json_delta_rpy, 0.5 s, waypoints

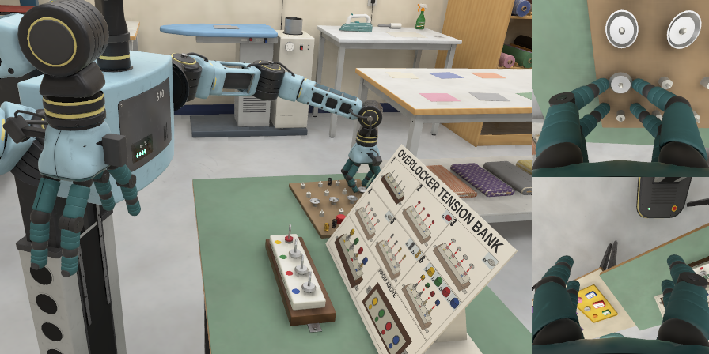R 260 -396 349, 0 0 -100, 0 100 0, 112, tips 19 -66 131, 19 66 131, -19 66 131, -19 -66 131. L 516 508 27, 0 0 -100, -87 -50 0, 27, tips 18 22 131, 19 -21 131, -19 -22 131, -19 21 131. Base. Camera 578 -807 660, -23 87 -44, 96 28 5

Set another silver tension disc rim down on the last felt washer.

{"right": {"position": {"x": 0.0, "y": 0.0, "z": -0.1}, "rotation": {"roll": 0.1, "pitch": -0.1, "yaw": 0.0}}, "left": {"position": {"x": -0.2, "y": -0.3, "z": -1.9}, "rotation": {"roll": 0.0, "pitch": 0.0, "yaw": -0.1}, "grip": 0.08, "thumb": {"thumb_x": 0.0, "thumb_y": -6.3, "thumb_z": -1.0}, "index": {"index_x": 0.0, "index_y": 11.1, "index_z": -2.8}, "middle": {"middle_x": 0.0, "middle_y": 9.2, "middle_z": -2.1}, "ring": {"ring_x": 0.0, "ring_y": -9.3, "ring_z": -2.1}}, "base": {"forward": -0.1, "left": 0.0, "turn_left": 0.0}}
